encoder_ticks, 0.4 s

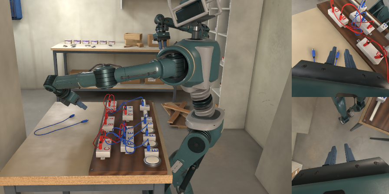R joints 142 68 -122 104 -55 111 63, 343 -347 1158, -25 12 -96, 44 90 0, 26. L joints 84 55 -98 60 -43 90 -110, 486 329 951, -23 -68 -70, -95 32 0, 26. Torso joints 414. Base. Camera -364 1332 1432, 42 -85 -31, -89 -45 3
3662,2827,662,3226,1427,3308,2761,26,3001,2679,928,2733,1564,3075,799,26,414,0,0,2048

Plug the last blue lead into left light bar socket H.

3661,2827,662,3225,1426,3308,2760,26,2955,2634,932,2656,1571,3099,727,26,414,0,0,2048
